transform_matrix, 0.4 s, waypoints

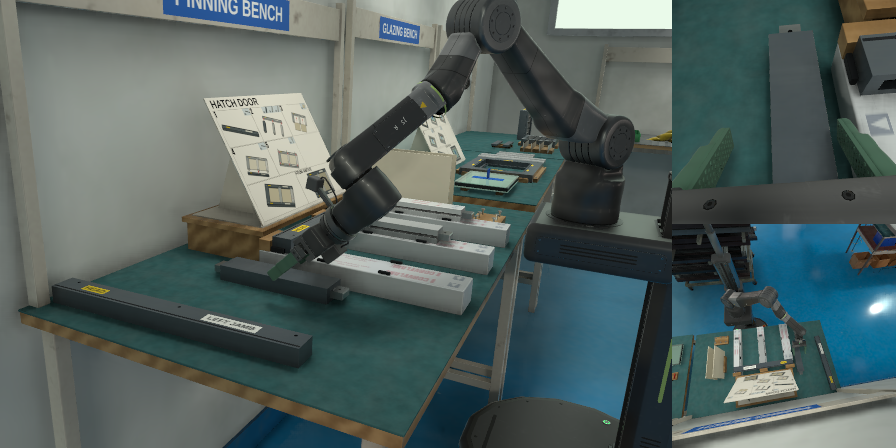R 543 523 838, 73 0 -68, 0 -100 0, 92. Base. Camera 45 1375 1202, 41 -87 -28, -90 -44 4
matrix: 0.684 0.003 0.729 0.543 0.005 -1.000 0.000 0.523 0.729 0.004 -0.684 0.838; gripper: 0.092
base: 0.000 0.000 0.000

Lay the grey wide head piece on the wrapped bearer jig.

matrix: 0.681 0.003 0.732 0.578 0.003 -1.000 0.001 0.522 0.732 0.001 -0.681 0.804
